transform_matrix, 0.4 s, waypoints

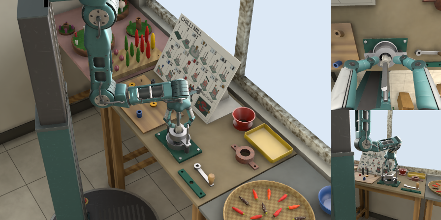R 341 30 127, 4 1 -100, -14 -99 -2, 39, tips 0 -27 152, 24 14 152, -24 14 152. Base. Camera 38 -1448 1590, 12 72 -68, 99 -17 0
matrix: 0.990 -0.137 0.041 0.341 -0.138 -0.990 0.014 0.030 0.038 -0.020 -0.999 0.127; gripper: 0.039; thumb: 0.000 -0.027 0.152; index: 0.024 0.014 0.152; middle: -0.024 0.014 0.152
base: 0.000 0.000 0.000

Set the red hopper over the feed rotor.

matrix: 0.960 -0.263 0.091 0.349 -0.271 -0.958 0.089 0.031 0.063 -0.110 -0.992 0.222; gripper: 0.027; thumb: 0.000 -0.023 0.151; index: 0.019 0.011 0.151; middle: -0.020 0.011 0.151
